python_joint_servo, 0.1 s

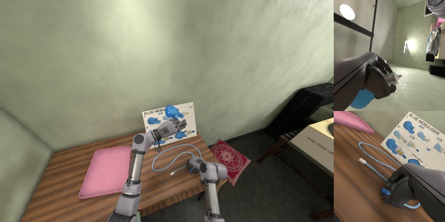R joints 22 -8 82 23 -72 -40, 584 -119 16, 3 12 -99, 75 65 10, 23, tips 16 28 124, 22 66 126, 5 66 125, -11 40 66, -27 37 59. L joints 35 -9 84 83 -56 -111, 692 -27 331, 80 -57 -18, 30 63 -72, 28, tips 14 -27 123, 23 -70 125, 5 -70 124, -12 -43 56, -28 -40 51. Torso joints 470. Base. Head 6 40. Camera 245 9 793, 77 8 -64, 10 -99 0
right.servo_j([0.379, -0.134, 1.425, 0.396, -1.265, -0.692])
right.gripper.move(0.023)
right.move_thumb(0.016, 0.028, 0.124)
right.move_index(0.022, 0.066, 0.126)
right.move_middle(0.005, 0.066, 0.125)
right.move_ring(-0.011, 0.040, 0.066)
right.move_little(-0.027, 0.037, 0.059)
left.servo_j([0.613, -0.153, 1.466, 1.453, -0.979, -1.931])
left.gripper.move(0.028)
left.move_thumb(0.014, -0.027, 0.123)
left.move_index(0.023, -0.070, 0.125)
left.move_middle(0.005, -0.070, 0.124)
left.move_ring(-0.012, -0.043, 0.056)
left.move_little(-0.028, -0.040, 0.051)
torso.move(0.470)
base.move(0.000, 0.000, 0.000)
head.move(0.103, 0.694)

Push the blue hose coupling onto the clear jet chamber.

right.servo_j([0.378, -0.133, 1.421, 0.397, -1.262, -0.694])
right.gripper.move(0.021)
right.move_thumb(0.015, 0.029, 0.124)
right.move_index(0.022, 0.064, 0.126)
right.move_middle(0.005, 0.064, 0.125)
right.move_little(-0.027, 0.038, 0.059)
left.servo_j([0.613, -0.153, 1.467, 1.451, -0.979, -1.930])
left.gripper.move(0.013)
left.move_thumb(0.019, -0.066, 0.105)
left.move_index(0.021, -0.049, 0.118)
left.move_middle(0.005, -0.051, 0.116)
left.move_little(-0.027, -0.040, 0.051)
head.move(0.101, 0.694)
